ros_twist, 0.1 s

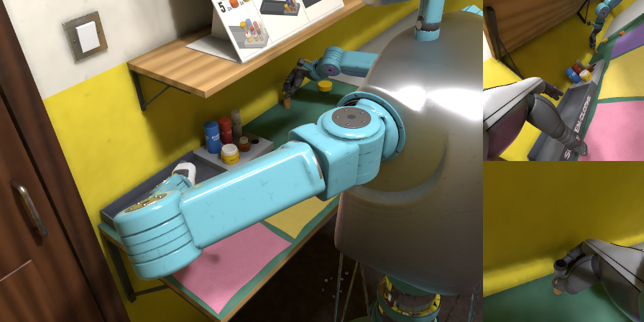R 632 -360 63, 43 40 -81, 71 -71 2, 17, tips 15 30 125, 21 61 126, 4 62 125. L 459 244 117, 27 -26 -93, -68 63 -37, 96, tips 15 12 123, 21 -106 124, 4 -106 125. Base. Camera -217 738 813, 57 -57 -60, -75 -66 -9

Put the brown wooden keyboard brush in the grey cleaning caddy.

right_twist: {linear: {x: 0.000, y: 0.000, z: 0.000}, angular: {x: 0.00, y: 0.00, z: 0.00}}
right_gripper: {position: 0.002}
right_thumb: {thumb_x: 0.000, thumb_y: 0.000, thumb_z: 0.000}
right_index: {index_x: 0.000, index_y: 0.000, index_z: 0.000}
right_middle: {middle_x: 0.000, middle_y: 0.000, middle_z: 0.000}
left_twist: {linear: {x: 0.000, y: 0.000, z: 0.000}, angular: {x: 0.00, y: 0.00, z: 0.00}}
left_gripper: {position: 0.096}
left_thumb: {thumb_x: 0.000, thumb_y: 0.000, thumb_z: 0.000}
left_index: {index_x: 0.000, index_y: 0.000, index_z: 0.000}
left_middle: {middle_x: 0.000, middle_y: 0.000, middle_z: 0.000}
cmd_vel: {linear: {x: 0.000, y: 0.000}, angular: {z: 0.00}}
